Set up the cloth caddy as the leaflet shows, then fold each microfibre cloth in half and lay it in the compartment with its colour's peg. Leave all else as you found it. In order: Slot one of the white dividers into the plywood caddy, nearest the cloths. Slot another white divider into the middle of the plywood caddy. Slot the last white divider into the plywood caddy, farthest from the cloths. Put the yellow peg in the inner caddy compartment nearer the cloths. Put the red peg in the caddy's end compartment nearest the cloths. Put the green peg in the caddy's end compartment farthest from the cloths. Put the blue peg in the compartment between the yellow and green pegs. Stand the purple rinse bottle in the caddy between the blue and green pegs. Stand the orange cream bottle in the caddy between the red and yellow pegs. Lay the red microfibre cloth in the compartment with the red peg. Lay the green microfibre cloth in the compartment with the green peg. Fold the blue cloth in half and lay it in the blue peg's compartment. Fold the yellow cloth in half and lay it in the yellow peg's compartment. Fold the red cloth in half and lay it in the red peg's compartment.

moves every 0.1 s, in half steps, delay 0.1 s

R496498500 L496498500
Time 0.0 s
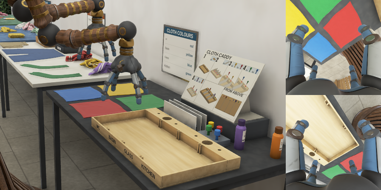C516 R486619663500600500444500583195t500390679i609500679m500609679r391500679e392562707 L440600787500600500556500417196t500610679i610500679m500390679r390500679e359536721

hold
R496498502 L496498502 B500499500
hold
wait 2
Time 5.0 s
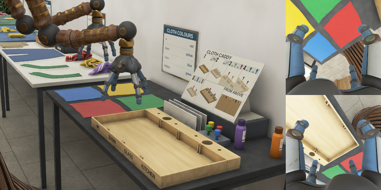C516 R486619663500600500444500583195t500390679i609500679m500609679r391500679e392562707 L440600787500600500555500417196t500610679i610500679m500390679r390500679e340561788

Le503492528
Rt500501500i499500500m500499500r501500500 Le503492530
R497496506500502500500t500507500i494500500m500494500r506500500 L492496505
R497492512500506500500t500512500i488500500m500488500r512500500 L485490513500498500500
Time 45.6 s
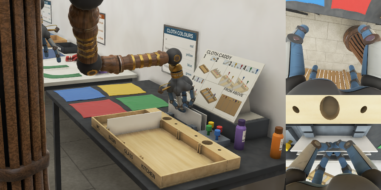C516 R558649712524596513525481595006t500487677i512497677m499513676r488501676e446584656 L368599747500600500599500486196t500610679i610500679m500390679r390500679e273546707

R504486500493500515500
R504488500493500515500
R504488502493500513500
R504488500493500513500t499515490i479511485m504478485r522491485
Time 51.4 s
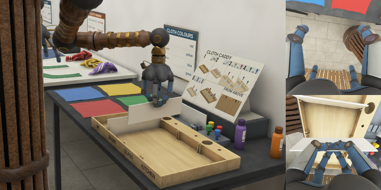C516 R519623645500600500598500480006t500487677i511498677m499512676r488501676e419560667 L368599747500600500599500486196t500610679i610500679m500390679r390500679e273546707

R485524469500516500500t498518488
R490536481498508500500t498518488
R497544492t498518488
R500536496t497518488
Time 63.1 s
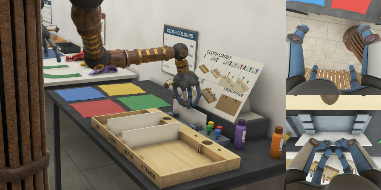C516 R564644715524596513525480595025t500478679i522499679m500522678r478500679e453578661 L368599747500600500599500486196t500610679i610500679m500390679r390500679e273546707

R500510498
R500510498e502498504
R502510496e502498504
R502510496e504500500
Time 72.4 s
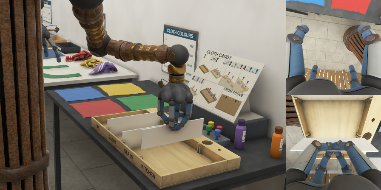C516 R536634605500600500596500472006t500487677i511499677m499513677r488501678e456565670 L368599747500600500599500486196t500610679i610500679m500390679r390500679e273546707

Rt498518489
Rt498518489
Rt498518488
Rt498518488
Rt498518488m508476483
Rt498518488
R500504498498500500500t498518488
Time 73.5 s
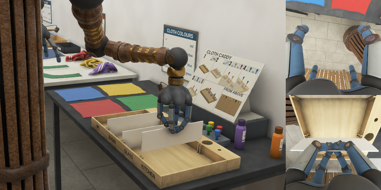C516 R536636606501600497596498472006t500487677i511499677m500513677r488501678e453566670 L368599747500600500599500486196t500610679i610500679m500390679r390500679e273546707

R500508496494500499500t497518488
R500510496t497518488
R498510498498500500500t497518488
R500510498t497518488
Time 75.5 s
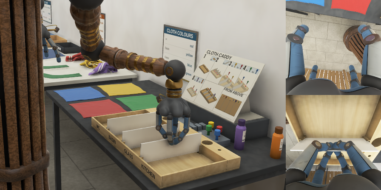C516 R535648606501600493596497472006t500487677i511499677m500513677r488501678e449570667 L368599747500600500599500486196t500610679i610500679m500390679r390500679e273546707

R502510496t497518488
R500510496t497518488
R500510498t497518488
R500508498t497518488
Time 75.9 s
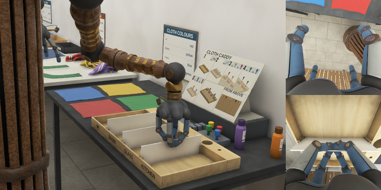C516 R535651605501600493596497472006t500487677i511499677m500513677r488501677e449571667 L368599747500600500599500486196t500610679i610500679m500390679r390500679e273546707

R500508498t497518488
R502500498t497518488
Rt497518488
Rt497518488
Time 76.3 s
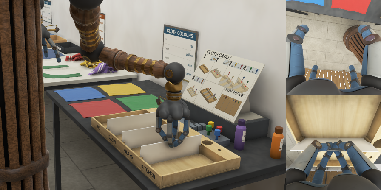C516 R535651606502600493596497472006t500487677i511499677m500513677r488501677e449571667 L368599747500600500599500486196t500610679i610500679m500390679r390500679e273546707

Rt497518488
Rt497518488
Rt497518488
Rt497518488
Rt497518488
R500502498t497518488
R500504498t497518488
Rt497518488
R500506496t497518488
Rt497518488m510476483
R500508498500500500500t497518488
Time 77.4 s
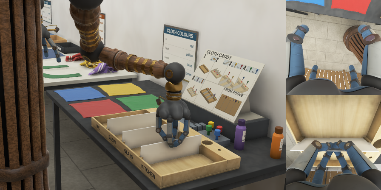C516 R535651606502600493596496472005t500488677i511499677m500513677r488501677e448571667 L368599747500600500599500486196t500610679i610500679m500390679r390500679e273546707

Rt497518488
Rt497518488
R502508496t496518488
Rt496518488
Rt496518488
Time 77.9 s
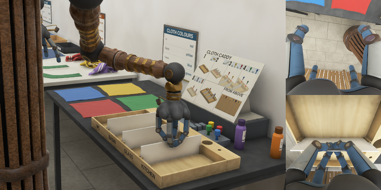C516 R535651606502600493596496472005t500488677i511499677m500513677r488501677e448571667 L368599747500600500599500486196t500610679i610500679m500390679r390500679e273546707

Rt498509494i488505492m504487492r513496492
Rt500501500i499500500m500499500r501500500
R500506498t500499500i501500500m500501500r499500500
Rt500498500i502501500m501501500r499499500
R502504496t500498499i502501499m501502499r499499499
R502500496t500497499i503501499m501502499r498499499
Rt500490501i511501501m501510500r489498500
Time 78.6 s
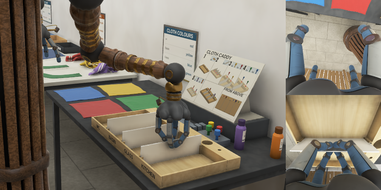C516 R535651606502600493596496472010t500485678i513498677m499515678r486502678e448571667 L368599747500600500599500486196t500610679i610500679m500390679r390500679e273546708

R500498498t500488501i514502501m501512501r487498500
Rt500491502i510501502m501508502r490499501
Rt500497501
Rt500501501i500500501r500500501
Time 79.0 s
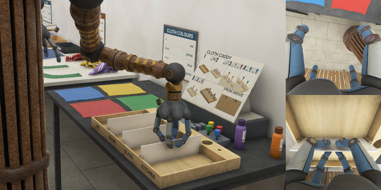C516 R535651605502600493596496472032t500474678i525500678m500525678r475500678e448571667 L368599747500600500599500486196t500610679i610500679m500390679r390500679e273546707

hold
R500494496t500501500
R500486496
R500472498
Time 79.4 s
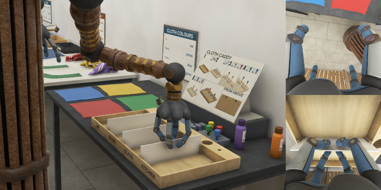C516 R535651605502600493596496472032t500474679i526500679m500526679r474500679e448571667 L368599747500600500599500486196t500610679i610500679m500390679r390500679e273546707

R500458498
R511454509500498500500
R523460526500494500500
R534474541502490498500
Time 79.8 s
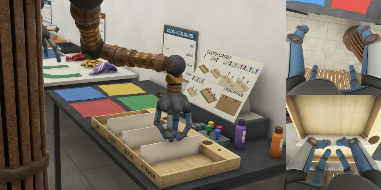C516 R536643606502600493596496472031t500475679i525500679m500525679r475500679e449568668 L368599747500600500599500486196t500610679i610500679m500390679r390500679e273546707

R541490552502490498500
R545498554502488498500
R546500556502488498500
R543500554502488498500
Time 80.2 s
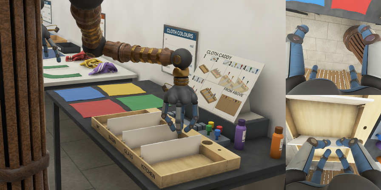C516 R545639618504600494598495481031t500475679i525500679m500525679r475500679e451566670 L368599747500600500599500486196t500610679i610500679m500390679r390500679e273546707

R544500556504488498500e515490507
R546500556504488496500e517488506
R546500556504488496500e517492504
R544500556504488498500e517494504
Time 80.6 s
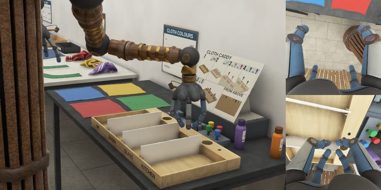C516 R554639629505600495599494489031t500475679i525500679m500525679r475500679e455565671 L368599747500600500599500486196t500610679i610500679m500390679r390500679e273546707

R543498554502488496500e518494504
R543498554502488496500
R544500556504488498500
R544500556504488498500
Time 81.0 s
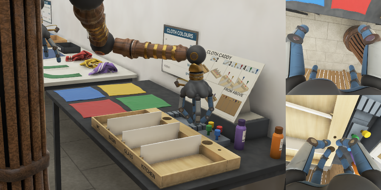C516 R565639644508600497600492499031t500475679i525500679m500525679r475500679e459563672 L368599747500600500599500486196t500610679i610500679m500390679r390500679e273546707

R544500556504488496500
R545498554504488496500e528488503
R545498554504488498500e533486505
R544500556504488498500e532490501
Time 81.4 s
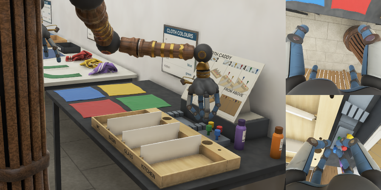C516 R574639656509600499599491507031t500475679i525500679m500525679r475500679e466562672 L368599747500600500599500486196t500610679i610500679m500390679r390500679e273546707

R544500556504486496500e532492499
R537510545504488496500
R523528528
R511532513502498498500
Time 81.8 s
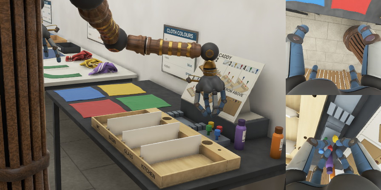C516 R584639669511599502598489517031t500475679i525500679m500525679r475500679e473560672 L368599747500600500599500486196t500610679i610500679m500390679r390500679e273546707

R504524502
R500514496
hold
hold
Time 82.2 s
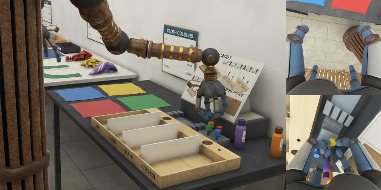C516 R586645672512599502598488518031t500475679i525500679m500525679r475500679e474562670 L368599747500600500599500486196t500610679i610500679m500390679r390500679e273546707

hold
hold
R502500496
R502502496
R500506498
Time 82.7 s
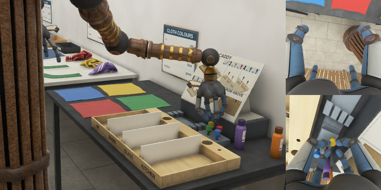C516 R586646672512599503598488518031t500475679i525500679m500525679r475500679e474562670 L368599747500600500599500486196t500610679i610500679m500390679r390500679e273546707

R500508498
R500510498
R500510496
R500510496
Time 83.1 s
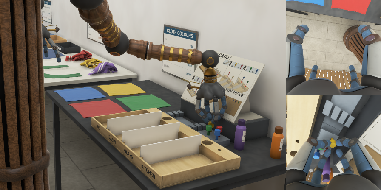C516 R586647672512599503598488518031t500475679i525500679m500525679r475500679e474563670 L368599747500600500599500486196t500610679i610500679m500390679r390500679e273546707

R500512498
R502512498
R502510496
R500508496
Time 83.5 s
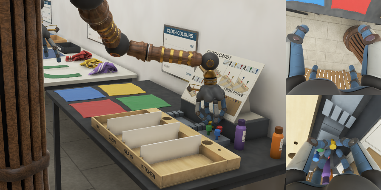C516 R586650672512599503598488518031t500475679i525500679m500525679r475500679e475564669 L368599747500600500599500486196t500610679i610500679m500390679r390500679e273546707

R500508498
R500508498
hold
R500502498e506494503
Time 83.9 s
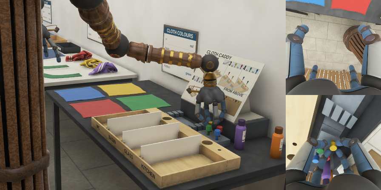C516 R586652672512599503598488518031t500475679i525500679m500525679r475500679e475565668 L368599747500600500599500486196t500610679i610500679m500390679r390500679e273546707

hold
hold
hold
Rt500504500i497500500m500496500r503500500
Rt500505500i495500500m500495500r504500500
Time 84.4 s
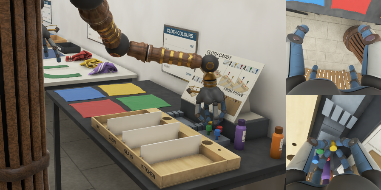C516 R586653672512599503598488518031t500475679i525500679m500525679r475500679e475565669 L368599747500600500599500486196t500610679i610500679m500390679r390500679e273546707

Rt500505500m500495500r504500500
Rt500505500i495500500m500495500r505500500
Rt500500499i499500500m500499500r505500500
Rt500504497i494500497m500493496r505500497
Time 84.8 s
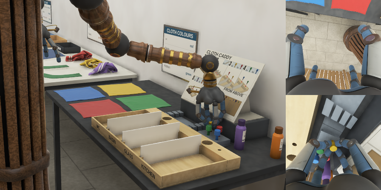C516 R586652672512599503598488518024t500479680i522500679m500522680r478500679e475565669 L368599747500600500599500486196t500610679i610500679m500390679r390500679e273546707

Rt500510494i486500492m500484491r513500492
Rt500514493i481500489m500480489r517500490
Rt500511495i485501492m500484492r514500493
Rr513500493
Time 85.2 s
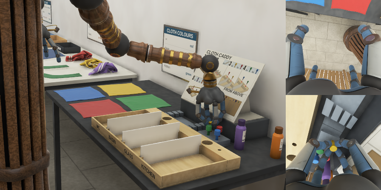C516 R586653672512599503598488518021t500480678i520500678m500520679r480500678e475565669 L368599747500600500599500486196t500610679i610500679m500390679r390500679e273546707

Ri485500492
hold
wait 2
R502496498
R502492498
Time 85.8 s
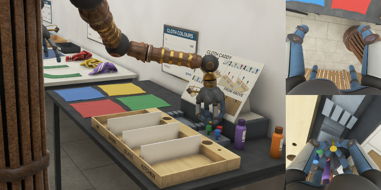C516 R586652672512599503598488518021t500480679i520500678m500521679r480500678e475565669 L368599747500600500599500486196t500610679i610500679m500390679r390500679e273546707

R500490498
R500488498
R502488496
R502488496
